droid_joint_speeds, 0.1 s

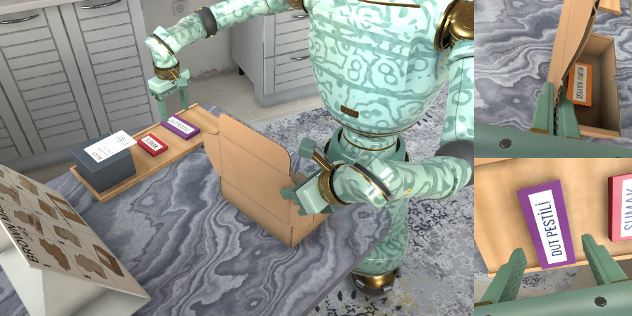R joints 55 57 -37 103 116 -131 -11, 500 -369 70, -1 0 -100, 100 1 -1, 66. L joints 67 23 -23 73 126 -120 -21, 614 140 164, -2 -76 -65, -100 4 -1, 2. Torso joints 212. Base. Camera 1082 493 752, -52 -55 -65, -70 72 -5

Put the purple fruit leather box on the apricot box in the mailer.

[-0.29, -0.12, 0.03, -0.02, -0.42, 0.29, -0.10, 0.40, 0.00, 0.00, 0.00, 0.00, 0.00, 0.00, 0.00, 1.00, 0.000, 0.000, 0.000, 0.00]
